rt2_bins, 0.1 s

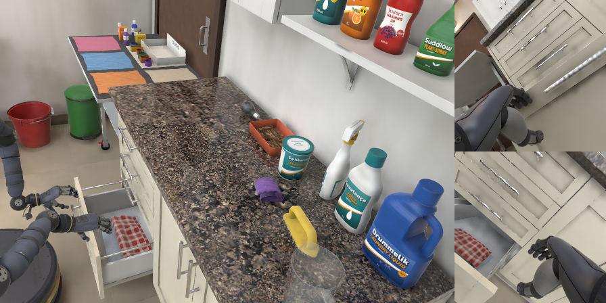R 417 -241 398, 31 4 -95, 94 12 31, 63, tips 15 8 125, 21 86 125, 4 85 126, -12 86 122, -28 88 109. L 375 193 201, 77 -2 -63, -63 1 -77, 61, tips 15 -9 125, 21 -84 125, 4 -85 125, -13 -86 122, -28 -88 109. Base. Camera 269 -1289 1509, 45 69 -56, 87 -47 12

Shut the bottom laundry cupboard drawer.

0 128 128 128 128 128 128 90 128 128 128 128 128 128 128 128 128 128 128 128 128 128 128 137 128 128 128 128 129 83 128 128 128 128 127 128 128 128 128 128 128 128 128 128 128 128 128 128
